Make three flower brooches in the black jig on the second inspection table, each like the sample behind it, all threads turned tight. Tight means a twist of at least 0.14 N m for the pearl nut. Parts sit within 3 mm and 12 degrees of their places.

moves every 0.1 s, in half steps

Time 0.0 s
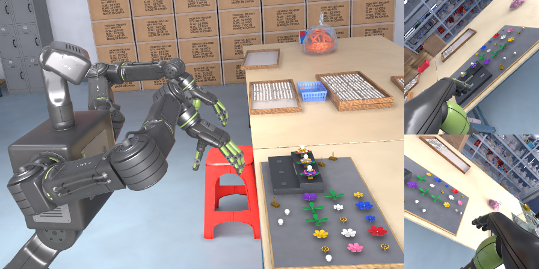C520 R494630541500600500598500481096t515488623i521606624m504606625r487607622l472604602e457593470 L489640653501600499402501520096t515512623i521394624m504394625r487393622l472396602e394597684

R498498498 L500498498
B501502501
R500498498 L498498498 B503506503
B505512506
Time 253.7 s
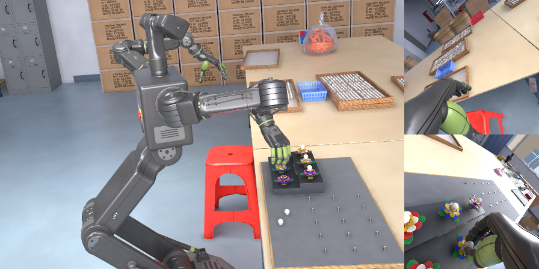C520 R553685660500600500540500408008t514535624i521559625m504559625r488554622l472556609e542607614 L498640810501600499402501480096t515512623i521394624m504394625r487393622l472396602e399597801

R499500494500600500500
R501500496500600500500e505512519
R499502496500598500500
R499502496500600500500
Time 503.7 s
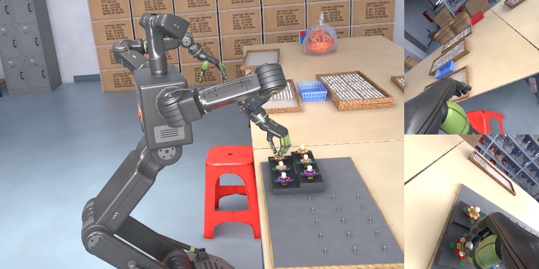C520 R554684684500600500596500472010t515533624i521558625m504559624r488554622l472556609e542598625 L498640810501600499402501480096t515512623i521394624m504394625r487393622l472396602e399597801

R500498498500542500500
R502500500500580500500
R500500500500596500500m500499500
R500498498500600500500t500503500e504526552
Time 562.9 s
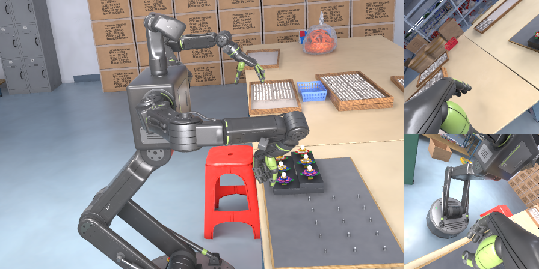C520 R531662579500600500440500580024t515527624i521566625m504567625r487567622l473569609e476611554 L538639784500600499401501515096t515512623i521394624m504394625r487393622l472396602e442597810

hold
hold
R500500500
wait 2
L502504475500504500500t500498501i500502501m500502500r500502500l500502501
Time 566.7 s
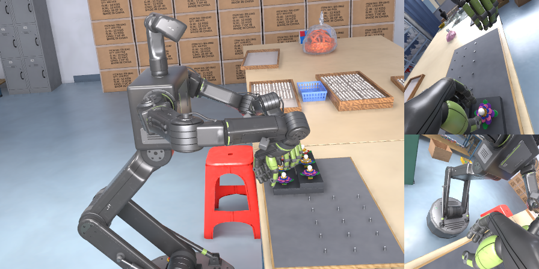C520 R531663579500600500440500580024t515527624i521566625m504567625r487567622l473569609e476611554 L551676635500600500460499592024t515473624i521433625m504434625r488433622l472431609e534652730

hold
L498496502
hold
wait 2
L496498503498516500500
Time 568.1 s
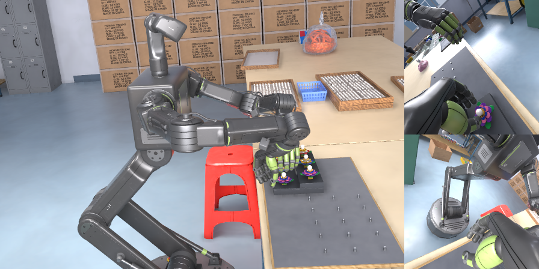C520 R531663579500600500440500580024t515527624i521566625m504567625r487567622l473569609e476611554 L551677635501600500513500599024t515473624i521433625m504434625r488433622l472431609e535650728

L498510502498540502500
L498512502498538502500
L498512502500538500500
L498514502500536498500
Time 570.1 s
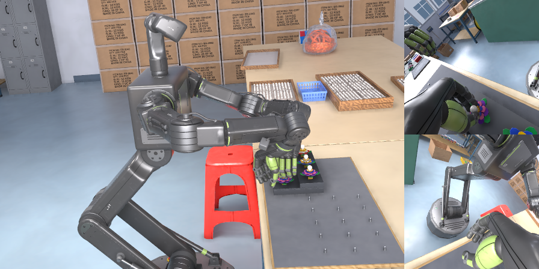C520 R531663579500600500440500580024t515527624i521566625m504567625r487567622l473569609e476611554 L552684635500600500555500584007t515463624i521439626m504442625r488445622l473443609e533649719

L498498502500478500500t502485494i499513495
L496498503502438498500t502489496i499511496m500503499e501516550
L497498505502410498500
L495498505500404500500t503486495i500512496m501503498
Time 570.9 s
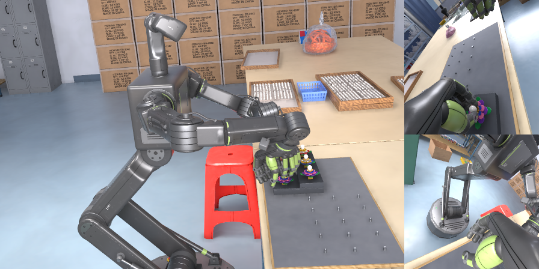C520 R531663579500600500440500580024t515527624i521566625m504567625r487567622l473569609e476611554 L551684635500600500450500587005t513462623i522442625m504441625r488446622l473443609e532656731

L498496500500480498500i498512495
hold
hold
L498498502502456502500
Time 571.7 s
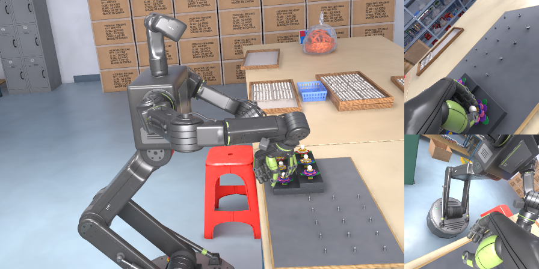C520 R531663579500600500440500580024t515527624i521566625m504567625r487567622l473569609e476611554 L550685634500600499403500525006t513462623i522441625m503441625r488446622l473443609e530655717

L498496502502476500500t507483494
hold
L498496502500500500500
L498498502
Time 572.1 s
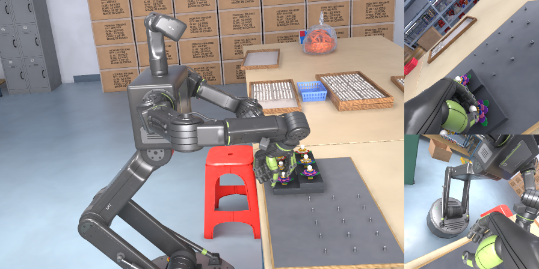C520 R531663579500600500440500580024t515527624i521566625m504567625r487567622l473569609e476611554 L551684634500600500401500514006t514462623i522441625m503442624r488446622l473443609e530652714

L498498502500502500500
L498498502500512500500e512484510
L498498502500520500500t504487495i499509497m501504498e519474519
L499496504500514500500t501496499i500503499m500501500
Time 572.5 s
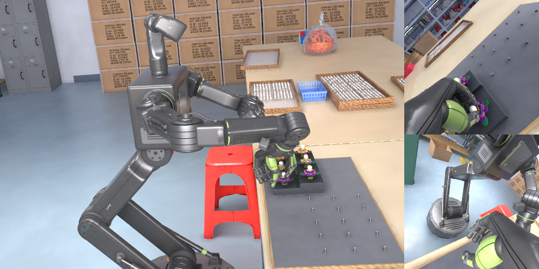C520 R531663579500600500440500580024t515527624i521566625m504567625r487567622l473569609e476611554 L551685634501600500403500522006t515462623i522441625m503442624r488446622l473443609e532650717

Lt499501500i500499500m500498500r500499500l500499500
Lt499503500i500497500m500496500r500496500l500496500
Lt500506500i500495500m500494500r500493500l500493500
Lt500509500i499493499m500492500r500492499l501492500
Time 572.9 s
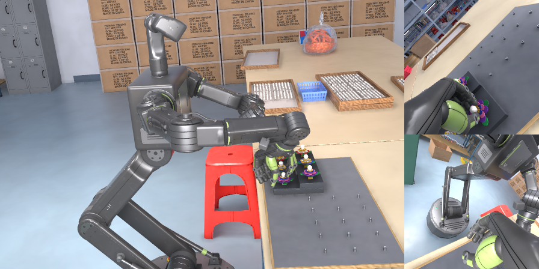C520 R531663579500600500440500580024t515527624i521566625m504567625r487567622l473569609e476611554 L550684635500600500403500525013t514466623i522437625m503438624r488442622l472440609e533649717

Lt500507501i499496500m500495501r500491500l500492500
Ll500494500
hold
Lt501500500
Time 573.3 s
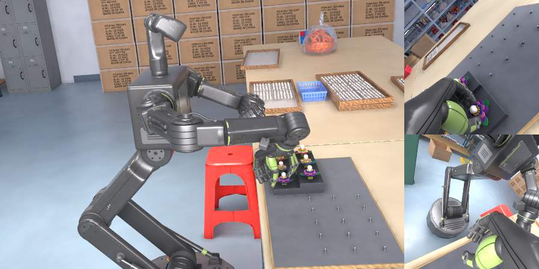C520 R531663579500600500440500580024t515527624i521566625m504567625r487567622l473569609e476611554 L550684635500600500403500524024t515473624i521433625m503433625r487433622l473431609e533649717

hold
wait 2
L502498500e504490497
L506498499500506500500e509478505
L504498501500540500500e517474534
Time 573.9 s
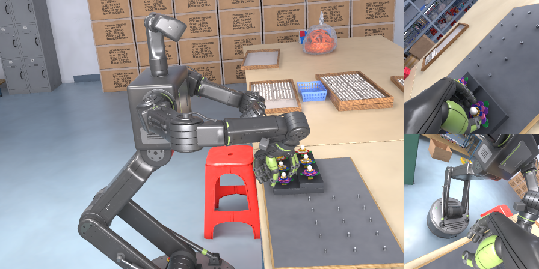C520 R531663579500600500440500580024t515527624i521566625m504567625r487567622l473569609e476611554 L551684634500600500405500530024t515473624i521433625m503433625r487433622l473431609e534647718

L500498502500576500500
L499498504498592502500
L497496505498594502500e513482559
L498496502498592500500
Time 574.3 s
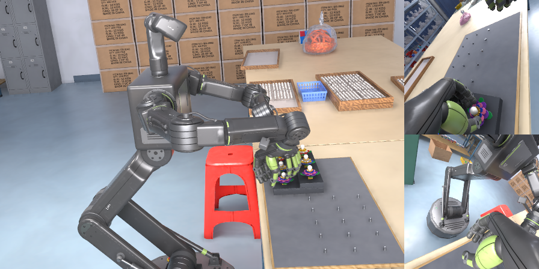C520 R531663579500600500440500580024t515527624i521566625m504567625r487567622l473569609e476611554 L551685635500600501444499583024t515473624i521433625m503433625r488433622l473431609e537643730

L498496502498590500500e510470527
L498498502496586501500e512458510
L500496502496580501500e508466497
L501496504498580500500
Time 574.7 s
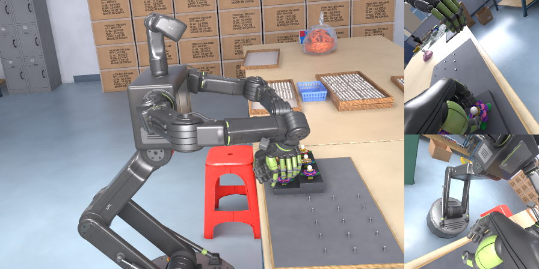C520 R531663579500600500440500580024t515527624i521566625m504567625r487567622l473569609e476611554 L551684635501600501504499600024t515473624i521433625m503433625r488433622l473431609e539636733

L498496502500582502500
L498498502500586502500
L498498502498590500500e490496419
L496498503498578500500e490478421
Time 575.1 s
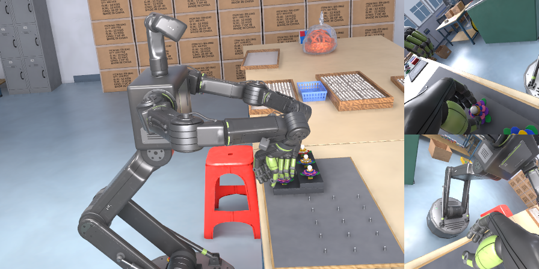C520 R531663579500600500440500580024t515527624i521566625m504567625r487567622l473569609e476611554 L551685635500600500564500577024t515473624i521433625m503433625r488433622l473431609e538637721

L498496502498544500500
hold
L499498504
hold
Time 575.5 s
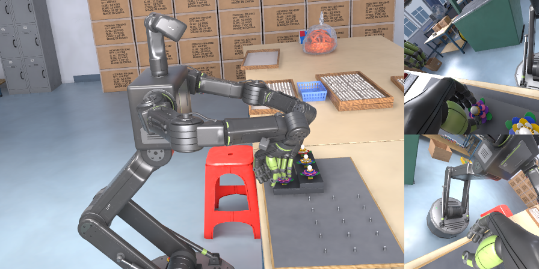C520 R531663579500600500440500580024t515527624i521566625m504567625r487567622l473569609e476611554 L551684635500600500572500569024t515473624i521433625m503433625r488433622l473431609e537634715

hold
L499498504
L499498508t500495500i500509500m501505500r500505500l500505500
Li500510500
Li500505500m500506500r500505500l500505500
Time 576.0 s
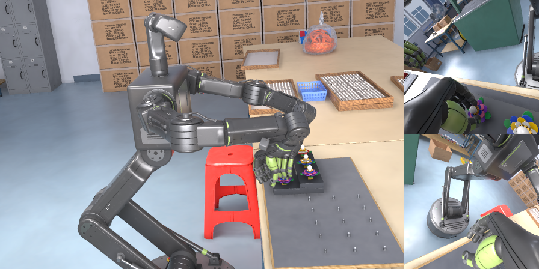C520 R531663579500600500440500580024t515527624i521566625m504567625r487567622l473569609e476611554 L552684636500600500572500569016t515469624i521440626m504437626r487437622l473435609e537635716

Lt500496500i500503500m500505500r500505500l500505500
Lt500496500m500505500r500505500l500505500
Lt500496500i500502500
Lt500496499i500503499m500502499r500506500l500506500
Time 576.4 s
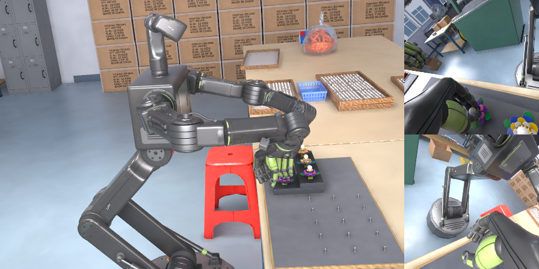C520 R531663579500600500440500580024t515527624i521566625m504567625r487567622l473569609e476611554 L552684636500600500572500569010t515466625i521442626m504441626r487442622l472440609e537635716

Lt501490496i500506497m500504497
L498498502500484500500t501486495i500508497m500505497
L498498502500442498500t500490497i500504499m500504498e513500561
L498498502500412498500t500489497i499505499m501506498r500501500l500501500e518480582
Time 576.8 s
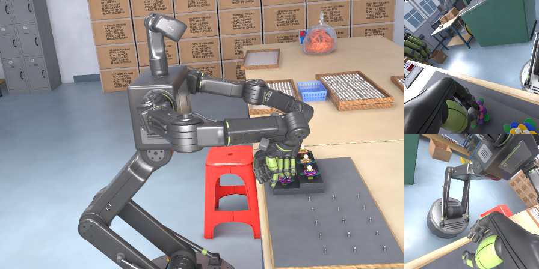C520 R531663579500600500440500580024t515527624i521566625m504567625r487567622l473569609e476611554 L552684635500600500557499582005t516463623i521446624m504440625r487447622l472445609e538635722

L498498502500414500500t501488496i499505498m501508497
L498496500500422500500t501487495i499505498
L498496500500426498500m500508497
L496498501498428498500t502489496m500510496r500502500l500501500e504474516
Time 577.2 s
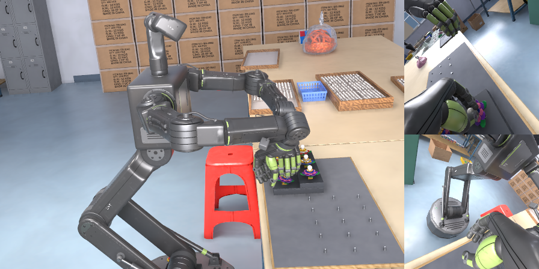C520 R531663579500600500440500580024t515527624i521566625m504567625r487567622l473569609e476611554 L551684635501600501501499600003t515461623i521448624m504439626r487448622l472446609e541627733

L496498501498430500500t502494498i500500501m501510496e499508508
L496498503500430502500t500494498i500502500m501507498e497526494
L498500502500422500500
L498502500500414500500t500496499i500500499m500506498
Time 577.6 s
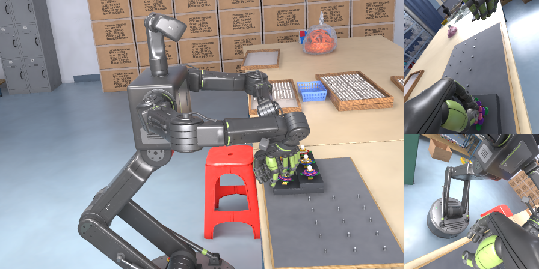C520 R531663579500600500440500580024t515527624i521566625m504567625r487567622l473569609e476611554 L551684635500600500449500586001t515460623i521450624m504439627r487449622l472446609e541630733

L498502500502406500500t500497499i500499500
L498502500502398500500m500506498
L498502500502390500500m500505498e480516406
L498500500502388500500t501495499i500501500
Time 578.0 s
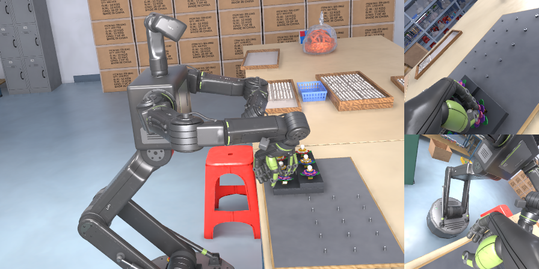C520 R531663579500600500440500580024t515527624i521566625m504567625r487567622l473569609e476611554 L551684634500600499404500527002t515461623i521448624m504440626r487449622l472447609e538633719

L496500501502414500500
L496500503502458500500l500501500
L497500505502488502500t500496499
Lt500499500i500500501m500504499
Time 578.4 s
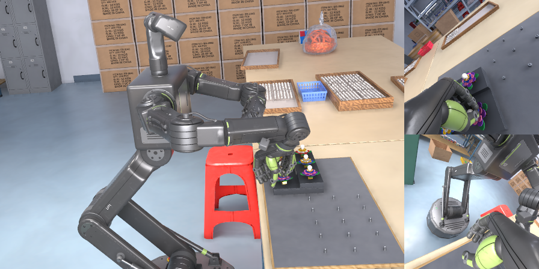C520 R531663579500600500440500580024t515527624i521566625m504567625r487567622l473569609e476611554 L551684634500600499401500488001t516461623i521448624m504440626r487449622l472447609e535635709

Lt499500500i500499500
Li500499500
L496502503502512500500t500499500i500499500m500501500e505490505
L496502503502526500500t500499500m500499500l500499500
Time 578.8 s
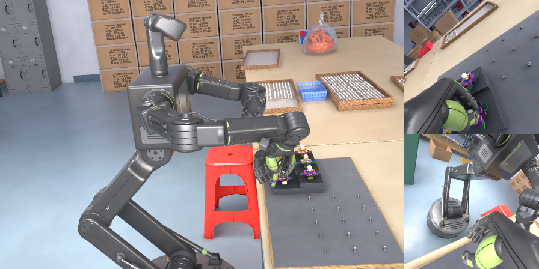C520 R531663579500600500440500580024t515527624i521566625m504567625r487567622l473569609e476611554 L551684634500600500400500491002t516462624i521448624m503441626r487449622l472447609e535634709

L497500505500524500500t500502500i500497500m500497500r500497500l500497500
Lt500505500i500496500m500495500r500495500l500495500
Lt499513500i500488500m500489499r500483500l500487500
Lt499512500i500484500m501492499l500488500
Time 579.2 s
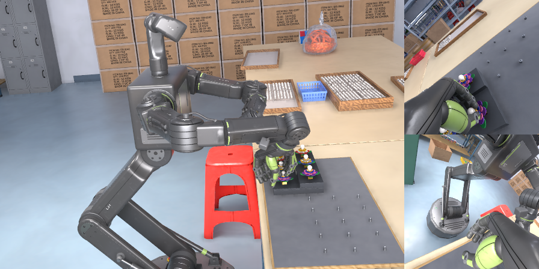C520 R531663579500600500440500580024t515527624i521566625m504567625r487567622l473569609e476611554 L551684634500600500400500502013t516467624i521443624m503434626r487443622l472441609e536634712

Lt499508500i500489501m501497499r500490500
Lr500495500l500493500
Lt500499501i500500501m500503500r500500499l500497500
L500498502t500495500i500500499m500501500r500501500
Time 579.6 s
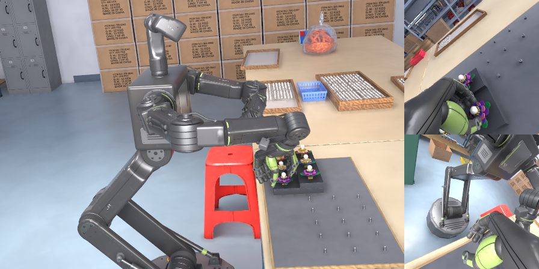C520 R531663579500600500440500580024t515527624i521566625m504567625r487567622l473569609e476611554 L551684634500600500400500502028t515474624i521432625m504431625r487432622l472430609e536634712

L502496500500502500500t500499500i500501500m500501500
L500496500500532500500i500502500m500501500
L498498502500574500500
L499498504500596500500m500501500e520486580
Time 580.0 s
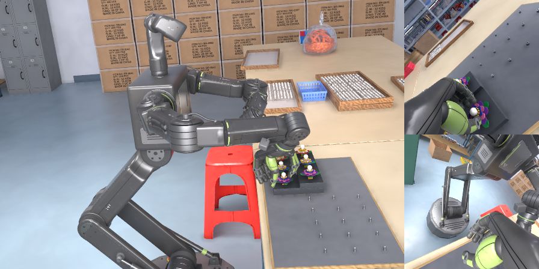C520 R531663579500600500440500580024t515527624i521566625m504567625r487567622l473569609e476611554 L551684634500600501404500528025t515473624i521433625m504433625r487433622l472430609e538633718

L499498504498602502500
L499496504498598502500
L498496502498590500500e507476547
L498496502498584500500
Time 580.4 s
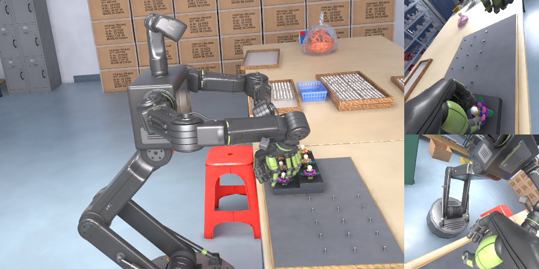C520 R531663579500600500440500580024t515527624i521566625m504567625r487567622l473569609e476611554 L551684634500600501447499585025t515473624i521434625m504433625r487433622l472430609e541629732

L498496502498578500500
L498498502496574501500
L501498504498572502500
L501498504500574502500
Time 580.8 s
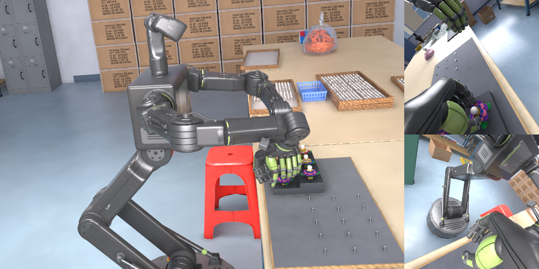C520 R531663579500600500440500580024t515527624i521566625m504567625r487567622l473569609e476611554 L551684635500600501501499600025t515473624i521434625m504433625r487433622l472430609e540630733

L498496502498576500500
L496498503498584500500
L496500503500592500500
L496498501498576500500e486490419
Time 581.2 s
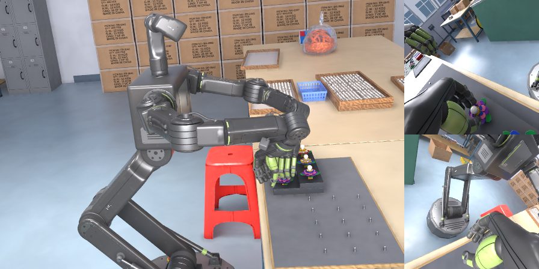C520 R531663579500600500440500580024t515527624i521566625m504567625r487567622l473569609e476611554 L551684635500600500560500580025t515473624i521434625m504433625r487433622l472430609e538635720

L498496502498536500500
L501496504500510498500
hold
hold
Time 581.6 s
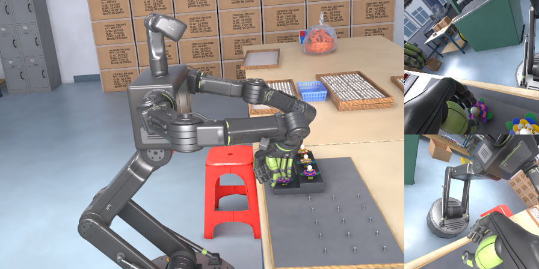C520 R531663579500600500440500580024t515527624i521566625m504567625r487567622l473569609e476611554 L551684635500600500573500569025t515473624i521434625m504433625r487433622l472430609e537633716

L500498502
L502500502t500495500i500505500m500505500r500506500l500505500
Lt500490500
L499498504i500505500m500505500r500506500l501506500
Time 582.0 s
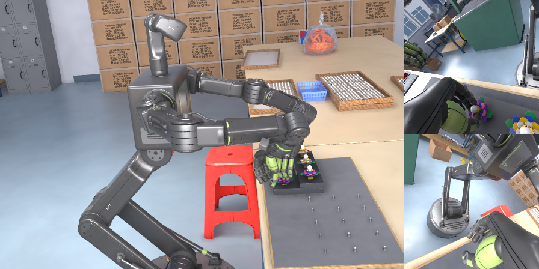C520 R531663579500600500440500580024t515527624i521566625m504567625r487567622l473569609e476611554 L552684635500600500572500569017t515469624i521437625m504437625r487438622l472434609e537633715

Lt500497500i500505500m500505500r500505500l501506500
Lt500501500i500501500m500501500r500505500l500506500
Lt501496498i500503498m500501499
Lt501494498i500503498
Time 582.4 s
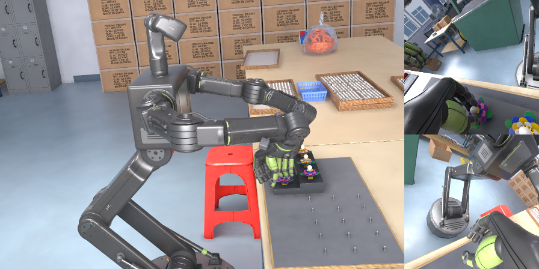C520 R531663579500600500440500580024t515527624i521566625m504567625r487567622l473569609e476611554 L552684635500600500572500569011t515466624i521440625m504440625r487443622l472441609e537633715

hold
L498498502500492500500i500504499m500501500l500501500
L498498502500458500500
L496498503500422498500t500495499e518488578
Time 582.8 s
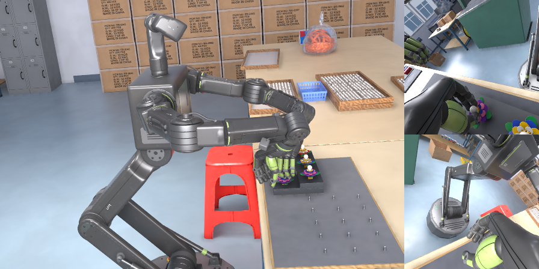C520 R531663579500600500440500580024t515527624i521566625m504567625r487567622l473569609e476611554 L552684635500600500562500578009t515464623i521440625m504441625r487444622l472442609e538634720

L497496505500414498500t501494498i499505499e517466574
L497496505500422500500t502492498m500501499
L496496501500428500500t503491497i499506498m500502499
L496496501498432500500t503490497i500508498m500503499
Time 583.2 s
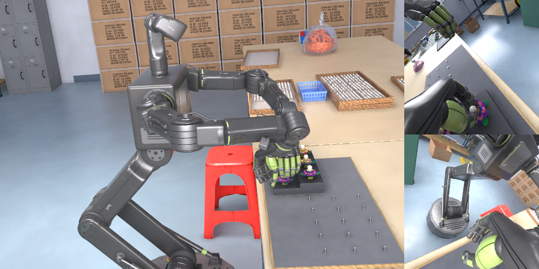C520 R531663579500600500440500580024t515527624i521566625m504567625r487567622l473569609e476611554 L551684635501600501507499600008t514463623i521440625m504441625r487444622l472442609e541625732

L496496501498434500500t503489496i500509497e502472512
L494498501500434500500t502488496m500504498e499512504
L496500501500424500500t502487496i499510497r500501500l500501500e495554495
L498498500500412500500e493558479
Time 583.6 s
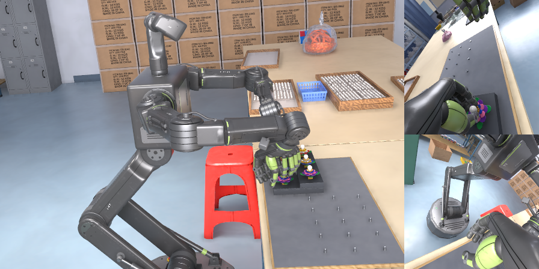C520 R531663579500600500440500580024t515527624i521566625m504567625r487567622l473569609e476611554 L551684635500600500456500590007t514463623i522441625m504441624r487444622l472442609e541627734

L498498500500404500500t503487496
L498496498500398498500m501504499
L498496500502422498500
L498496502502464500500
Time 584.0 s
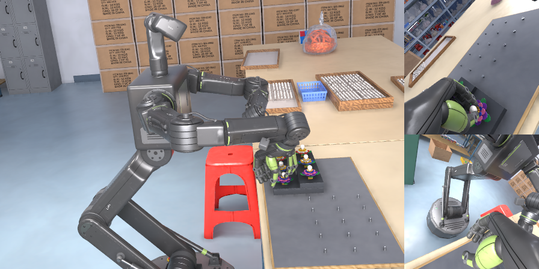C520 R531663579500600500440500580024t515527624i521566625m504567625r487567622l473569609e476611554 L551684635500600499410501543007t514462623i521440625m504441625r487445622l472443609e539633723

Lt503490497i499509497
Lt503493497i499507497m500504498
Lt503493498
Li499507498m500503499
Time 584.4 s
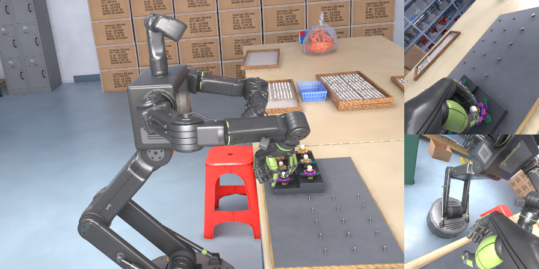C520 R531663579500600500440500580024t515527624i521566625m504567625r487567622l473569609e476611554 L551684635500600500408500540007t515464624i521441625m504442625r487445622l472443609e539633722

Lt502491497m500502499
Lt502492497i499505498
Lt501497499i500502499m500501500
Lt500501500i500500499m500499500r500499500l500499500
